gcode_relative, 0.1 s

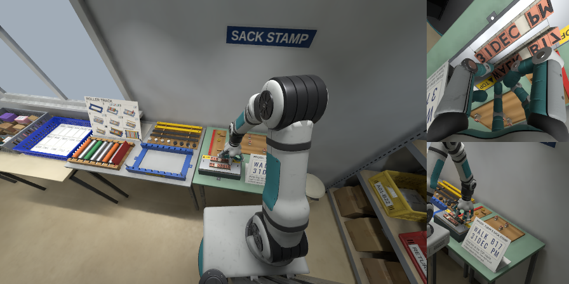R 479 64 98, -6 6 -100, 98 -20 -7, 28, tips 0 -26 147, 26 -9 109, 11 16 146, -12 17 146, -26 -8 108. Base. Camera 18 185 851, 62 -2 -78, -3 -100 0

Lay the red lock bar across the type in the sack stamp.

G91 G1 X1.2 Y1.9 Z6.3 A-0.1 B-0.5 C0.0 S27.6
